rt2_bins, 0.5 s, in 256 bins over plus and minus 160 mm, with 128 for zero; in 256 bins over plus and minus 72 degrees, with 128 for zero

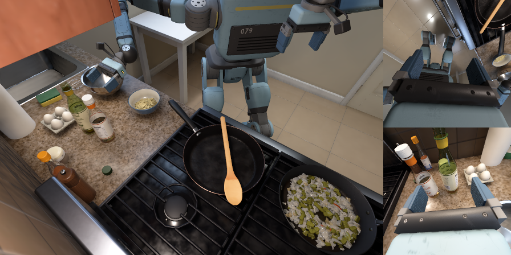R 333 -720 175, 71 -66 -25, -68 -73 0, 94. L 508 -60 379, 0 0 -100, 0 -100 0, 94. Camera 1026 -452 684, -63 9 -77, 14 99 0

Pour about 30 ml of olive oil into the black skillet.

1 128 128 128 128 128 128 0 128 128 128 128 128 128 0
